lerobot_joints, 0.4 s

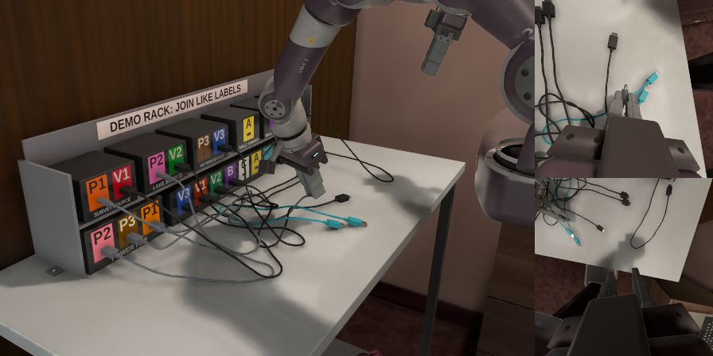R joints 32 -6 18 128 25 33 -73, 333 -300 293, 27 11 -96, 35 -94 -1, 29. L joints -16 48 31 68 39 43 -128, 464 -23 74, -16 -40 -90, -92 38 0, 10. Torso joints 844. Base. Camera 42 852 490, 48 -79 -38, -85 -52 1
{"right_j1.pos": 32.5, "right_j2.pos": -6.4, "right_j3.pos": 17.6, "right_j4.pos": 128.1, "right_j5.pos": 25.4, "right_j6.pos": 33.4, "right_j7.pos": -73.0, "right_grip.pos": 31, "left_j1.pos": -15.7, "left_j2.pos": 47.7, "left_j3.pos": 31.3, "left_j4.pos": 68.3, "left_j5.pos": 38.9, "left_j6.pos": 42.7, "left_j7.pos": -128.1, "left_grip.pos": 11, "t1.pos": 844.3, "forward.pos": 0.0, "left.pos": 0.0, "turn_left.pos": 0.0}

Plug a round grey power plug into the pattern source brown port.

{"right_j1.pos": 32.4, "right_j2.pos": -6.4, "right_j3.pos": 17.6, "right_j4.pos": 128.0, "right_j5.pos": 25.4, "right_j6.pos": 33.3, "right_j7.pos": -72.9, "right_grip.pos": 31, "left_j1.pos": -14.3, "left_j2.pos": 38.1, "left_j3.pos": 32.1, "left_j4.pos": 76.0, "left_j5.pos": 46.9, "left_j6.pos": 33.1, "left_j7.pos": -108.4, "left_grip.pos": 0, "t1.pos": 844.3, "forward.pos": 0.0, "left.pos": 0.0, "turn_left.pos": 0.0}
